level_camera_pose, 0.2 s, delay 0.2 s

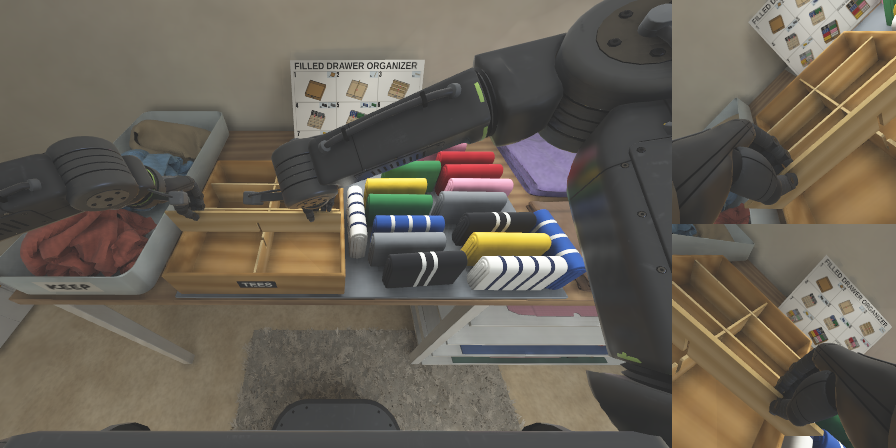R -49 377 336, 0 100 -1, 0 1 100, 1, tips 12 33 105, 18 46 105, 4 47 106, -11 45 102, -23 44 91. L -279 377 335, 0 100 -2, 0 -2 -100, 1, tips 13 -35 103, 18 -49 104, 4 -49 105, -10 -49 103, -23 -48 92. Base. Head 0 50. Camera 548, 0 77 64, 100 0 0
R488594334500600499500501600001t500500500i500500500m500500500r500500500l500500500 L430594334500600498500498400001t500500500i500500500m500500500r500500500l500500500 B500500500 E500500

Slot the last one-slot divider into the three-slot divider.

R488602334500599489500511599000t502515495i500496498m500498499r501494497l501499499 L430602334500599489500489401000t501491496i499506498m500504498r500502499l500499500
